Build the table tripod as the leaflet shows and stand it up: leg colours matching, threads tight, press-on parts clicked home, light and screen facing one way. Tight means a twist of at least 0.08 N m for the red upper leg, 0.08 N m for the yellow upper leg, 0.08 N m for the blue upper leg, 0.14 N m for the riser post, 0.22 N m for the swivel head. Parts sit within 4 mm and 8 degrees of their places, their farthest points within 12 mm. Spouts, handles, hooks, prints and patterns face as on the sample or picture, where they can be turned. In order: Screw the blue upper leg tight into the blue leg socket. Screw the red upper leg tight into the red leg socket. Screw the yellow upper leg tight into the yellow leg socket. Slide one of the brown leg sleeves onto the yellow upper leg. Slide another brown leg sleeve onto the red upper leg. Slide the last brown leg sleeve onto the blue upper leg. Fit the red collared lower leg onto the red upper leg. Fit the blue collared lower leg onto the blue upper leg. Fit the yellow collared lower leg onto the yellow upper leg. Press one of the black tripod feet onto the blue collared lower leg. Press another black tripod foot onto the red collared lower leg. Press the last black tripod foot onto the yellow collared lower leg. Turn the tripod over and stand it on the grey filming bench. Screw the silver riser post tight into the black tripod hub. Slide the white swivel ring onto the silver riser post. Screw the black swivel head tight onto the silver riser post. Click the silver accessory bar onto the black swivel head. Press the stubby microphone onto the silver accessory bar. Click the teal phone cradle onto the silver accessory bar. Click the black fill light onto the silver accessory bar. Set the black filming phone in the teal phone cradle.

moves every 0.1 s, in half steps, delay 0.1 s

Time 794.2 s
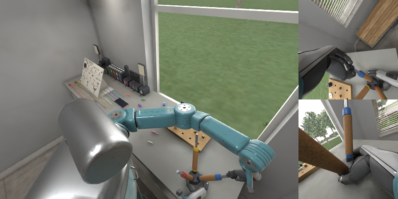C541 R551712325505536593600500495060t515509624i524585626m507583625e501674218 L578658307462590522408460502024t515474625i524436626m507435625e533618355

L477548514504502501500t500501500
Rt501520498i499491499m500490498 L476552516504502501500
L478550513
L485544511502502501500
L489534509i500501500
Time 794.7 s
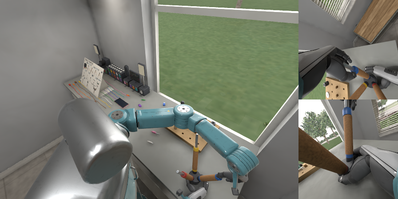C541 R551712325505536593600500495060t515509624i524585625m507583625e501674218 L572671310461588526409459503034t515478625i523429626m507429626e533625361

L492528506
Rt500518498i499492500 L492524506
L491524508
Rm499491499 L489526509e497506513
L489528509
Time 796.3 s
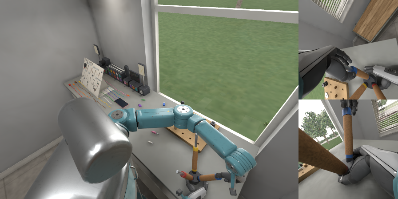C541 R551712325505536593600500495060t515508624i524584626m507583625e501674218 L573672310460588526409458503032t515476624i523430626m507429626e533627362

L530434481t500501500
L528434482t500502500
L524444494
L518456513500502497500t500503500i500498500m500499500
L511474536497504495500t500503500i500497500m500498500
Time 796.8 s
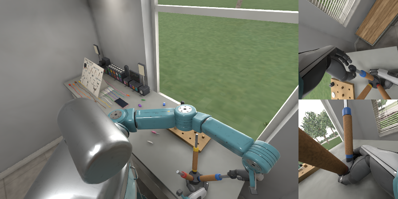C541 R551712325505536593600500495060t515508624i524584626m507583625e500674218 L580656307461588526409459503032t515477624i523430626m507429626e533617352

L504492559494506495500
L495512583492508493500e492514604
L488524600492508493500
L484532610492508493500
L484534613491510492500
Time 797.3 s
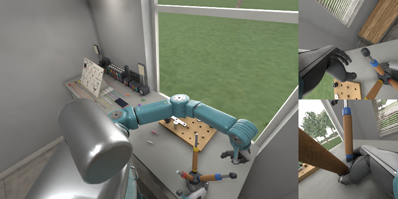C541 R551712325505536593600500495060t514508624i524584626m507583625e501674218 L580657327468592523407465511037t515479624i523427626m507427626e531619373

Rt502518499 L483536615491510492500
L482536616492510493500
L483534615492510493500e429516597
Rt501519498 L483534615491508492500e419514591
Rt501520498i499493499 L483536615491508492500e414514582
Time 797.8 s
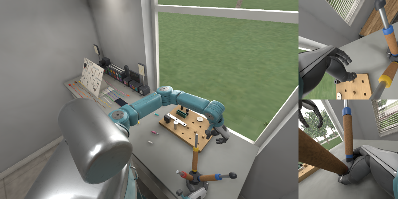C541 R551712325505536593600500495060t515508624i524584626m507583625e501674218 L575667358477596519406473523037t515479624i523427626m507427626e515627403

L483536615492510493500e417508569
L483536615492510493500e418502559
L483536615492510491500
Rt501518498 L482536616492510491500
L483536615491510492500
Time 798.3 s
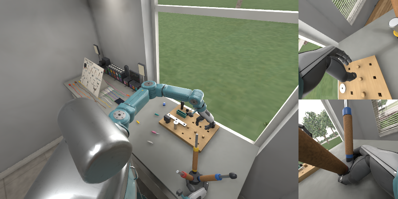C541 R551712325505536593600500495060t515509624i524584625m507583625e500674218 L571676389486598513407483533037t515479624i523427626m507427626e493628421

L483536615491508492500
Rt501517499i499493500m500492499 L483536615494510492500
Rt501516499 L483536615494510492500
Ri499494500 L483536615491510492500
Rt501517499i499493500 L484538608494510492500
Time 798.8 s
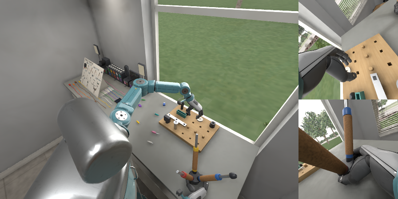C541 R551712325505536593600500495060t515508624i523585625m507583625e500674218 L566686420494600505410492542037t515479624i523427626m507427626e479627427

Rt501518499 L486538593495508493500
Rt501519499i500492500 L490534573495506493500
Rt501520498m500491498 L493530557495506496500
Rt501521498i499491500m500490498 L496524536
L497518519500502500500
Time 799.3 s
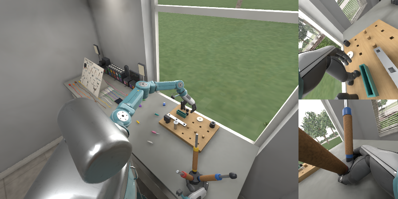C541 R551712325505536593600500495060t515509624i524585626m507583625e500674218 L564695440500600500412500548037t515479624i523427626m507427626e481631426

Rt501522497 L496510507
Ri499490499m500489498
Rt501523497
Rt501522497
Rt501520498i499491500m499490498
Ri499492500 L503506500
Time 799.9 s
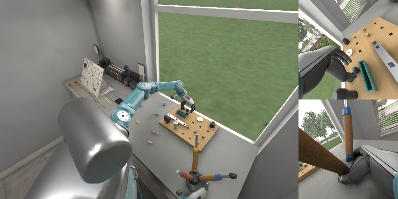C541 R551712325505536593600500495060t515509624i523584626m507583625e500674218 L563697442500600500413500549037t515479624i523427626m507427626e483633425

Rt501519498m500491498 L503514500501500498500
L501524498
Rt501520498 L501530498
L503530500
Rt501521498i500491500m500489499 L501526498t500497500i500504500m500503500
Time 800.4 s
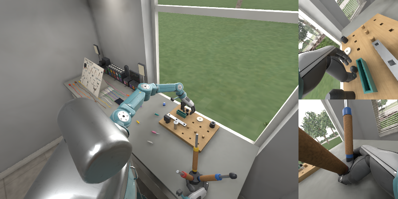C541 R551712325505536593600500495060t515509624i523585626m507583625e500674218 L564702442500600500413500549037t515479624i523427626m507427626e484635425

L500518500t500494500i500506500m500506500
L500508500i500506500
Rt501522497i499490499m499489498 Lt500495500i500506500m500506500
Lt500496500i500506500m500506500
Lt500496500i500506500m500506500
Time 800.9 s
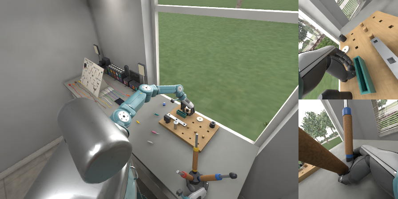C541 R551712325505536593600500495060t515509624i524585626m507583625e500674218 L564706442500600500413500549024t515473624i523434626m507434626e485637424

Rt501521498 Lt500496500i500507500m500506500
Rt501520498i499491500m500490498 Lt500501500i500507500m500501500
Rt501519498 Lt500495499i500503499m500503499
Rt501518498i499492499m500491498 L500498500t501488497i499504498m499504498
L500494500t501485496m499506497
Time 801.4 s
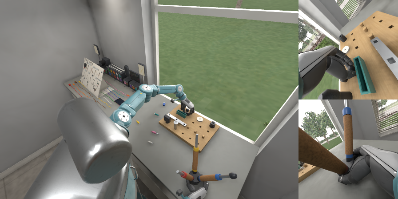C541 R551712325505536593600500495060t515509624i523585626m507583625e500674218 L564705442500600501413500549018t515473625i524440626m507439626e485636424

L500484500t501489497i499504498m500504498
L500474500t501488497i499507498m500506498
L500466500
Rt501517498i500493500m500491499 L500464500
Rt501517499 L500470500
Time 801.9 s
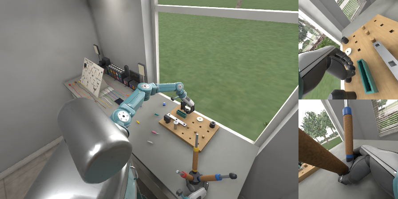C541 R551712325505536593600500495060t515509624i523585625m507583625e500674218 L564699442500600501413500549016t515470624i524439626m506440625e483634425

Rm500492499 L500480500t501488497
L500490500t501487497i499508498
hold
Rt501519498i499491500m500490499 Lt502487496i498508497
Rt501520498 Lt502486496
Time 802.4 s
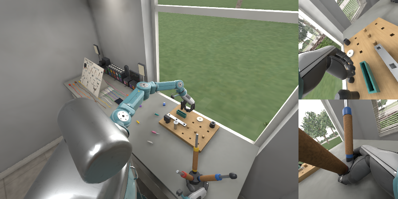C541 R551712325505536593600500495060t515509624i524585625m507584625e500674218 L564696442500600501413500548016t515470625i525439626m506440625e482632425

L498500499i498508497m500506498
Rt501521498 L497494492500504500500
L493486481501508498500
L488474465504514498500t502485496i498509497
L482462450506520500500m499506497
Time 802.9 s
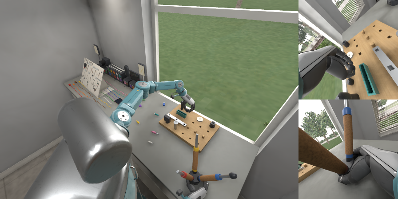C541 R551712325505536593600500495060t515509624i524585626m507584625e500674218 L563694439501600501415500552015t515470624i524439626m507440626e481631426

L478450434507526498500
L473442421510530498500
L467436413510534498500
L466434410508536499500
L466436407508536499500
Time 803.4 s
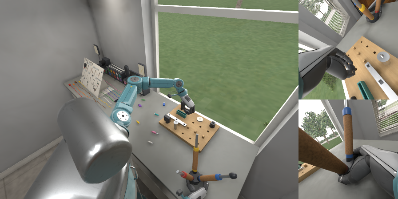C541 R551712325505536593600500495060t515509624i524585626m507584625e500674218 L557681422504600509429496570015t515470624i523439626m506440625e470623429

L466438405510536498500
L464442403510536498500
L464446401508536499500
L466452399510536501500
L464458398511536499500
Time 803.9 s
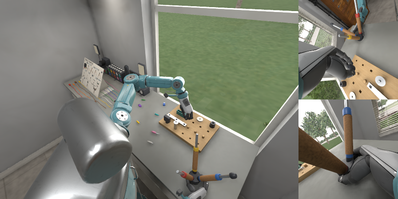C541 R551712325505536593600500495060t515509624i524585626m507584625e500674218 L546663394510598517459488590015t515470624i523439626m506440625e467620430

L463460396510534498500
L461462395508534499500e552512492
L461462395508536499500e566512485
L462464394508536499500e579504476
L462468394510536501500e593506466
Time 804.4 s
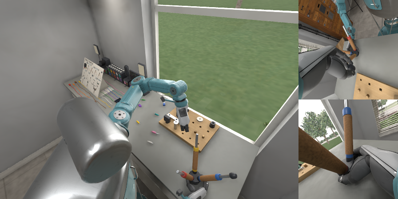C541 R551712325505536593600500495060t515509624i524585626m507584625e500674218 L536652366519596522490479597015t515470624i523439626m506440625e479623427

L461472395510536498500e600500451
L459480394510536498500e602500443
L461486392510536498500e604492428
L459492391510536501500e603484412
L461496392510534501500i499510497m500505498
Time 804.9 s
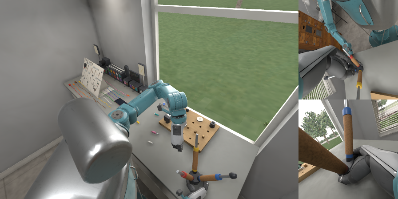C541 R551712325505536593600500495060t515509624i524585626m507584625e501674218 L526646337529593524522469592015t515470624i523439626m506440625e506622413

L463502399508532499500
L468508409507530498500
L478514428506524500500
L486518446504518498500
L496520468503512500500
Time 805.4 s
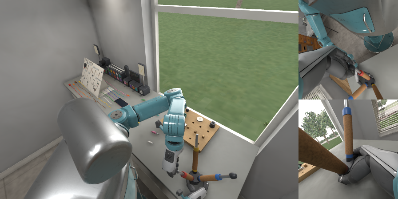C541 R551712325505536593600500495060t515509624i524585626m507584625e500674218 L518648313536590524545461581015t515470624i524440626m506440625e526619387

L503520484500508500500
L505516497
L504510501
L502506501
hold
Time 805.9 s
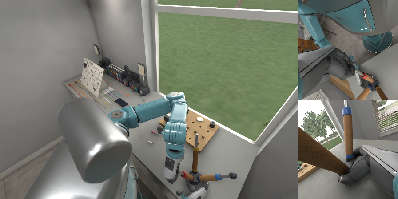C541 R551712325505536593600500495060t515509624i524585626m507584625e501674218 L519652310537590522548461578015t515470624i524440626m506440625e528621382

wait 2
L502502501
L503504500501500498500
L504508501t502484495m500504498
L504508501
L503510503
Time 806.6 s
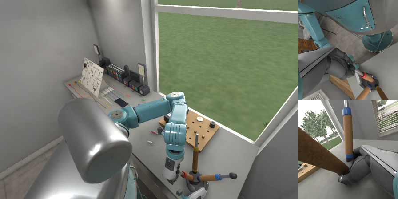C541 R551712325505536593600500495060t515509624i524585626m507584625e501674218 L519653310538590523548460578015t515470624i524440626m506440625e528622383

L503508503
L503506500
L503504500
Li497511496m500505499
hold
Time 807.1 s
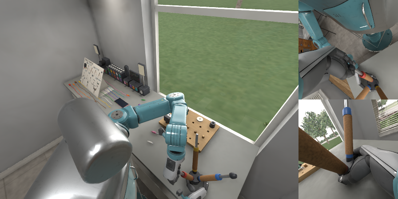C541 R551712325505536593600500495060t515509624i524585626m507584625e501674218 L520655311538590523548460578015t515470624i524439626m506439625e528623383

hold
L502502501
L502506501t502488497i499508497m500504498
L503508503502500501500t501496499i500503499m500501499
L504510501t500501500i500499500m500499500
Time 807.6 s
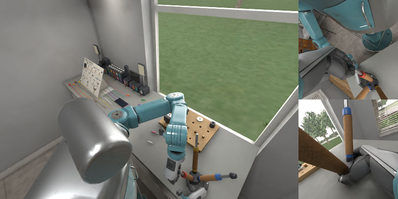C541 R551712325505536593600500495060t515509624i524585626m507584625e501674218 L520656311538590523548460578015t515470624i523439626m506440626e527623384

L504508501t500501500m500499500
L502504501t500502500i499498500m500498500
Ri499490500m499489498 L502504501t500502500i500498500m500497500
L503506503t500505500i500493500m500493500
L508518507498500499500t500507500i500492500m500491500
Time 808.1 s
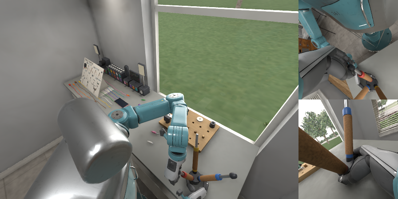C541 R551712325505536593600500495060t515509624i524585626m507584625e501674218 L521657311537590523548460578021t515473624i523437626m507437626e527624384

Rt501522497 L515534510498500496500t500504500m500494500
Rt501524497i500489499m500488498 L521548513498502493500t500501500
L524554512498502493500
L522552511500502494500
Rt501523497 L518544507
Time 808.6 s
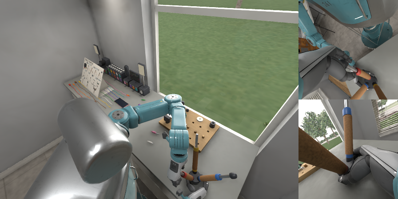C541 R551712325505536593600500495059t515509624i524584626m507583625e500674218 L526667314541589522548459578034t515478625i523429626m507429626e525631389

Rt501522497i499490499m499489498 L512536505i500501500
Rt501521497i499491499 L510530503498500499500
Rt501520498i499491500 L510524503
Rt501519498m500489498 L513524506
Rt501517498 L515526507
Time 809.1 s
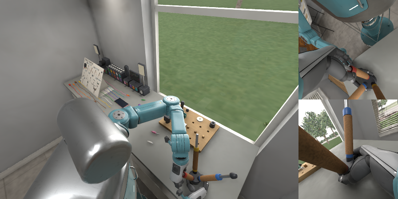C541 R551712325505536593600500495060t515510624i524586625m506584625e501674218 L528675315543588520547459578034t515478625i523429626m507429626e522636391

Rt501518498 L515526510
Rt501520498i499488500m500487498 Lt501498499
Rt501521497i499487499 L515526510t501497499
Rm499486497 L513524509
Rt501522497i499486499 Lt501496500
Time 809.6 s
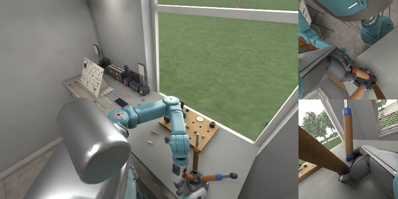C541 R551712325505536593600500494060t515511624i524586626m507585625e500674218 L529676315544587520547458578035t515480624i523430626m507429626e522636391

Rt501521497i499487499 Lt501495500
Rt501520497 L509516508
Rm500487498 L506508505t501494499
Rt501519498i499488500 L499492502
Rt501519498 L490476497t501493499
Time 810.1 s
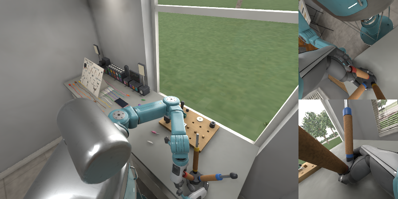C541 R551712325505536593600500494060t515511624i523586625m506585625e501674218 L529676315544587521547457577035t515479625i523430626m507429626e523636391

Rt501518498i499490500m500488498 L479456490e510470488
Rm500489498 L471440485t500497500
Rt501521497i499490499m500488498 L468434485t499502501
L468434485t499504501
L468432485
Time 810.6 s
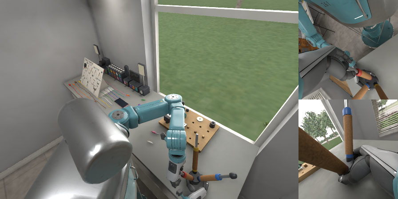C541 R551712325505536593600500495060t515509624i523585626m507584625e501674218 L523664312543588521547458578029t516474624i523430626m507429626e526628387

L468432488500498500500t500503500i501499499m500499499
Rt501519498i500491500m499490498 L474438499500492500500t500503500i501497500m500497500
Rt501518499i500492500 L484446515497486500500t500503500i500497500m500498500
Rt501517499m500491499 L497456540493476499500
L509468560491468498500
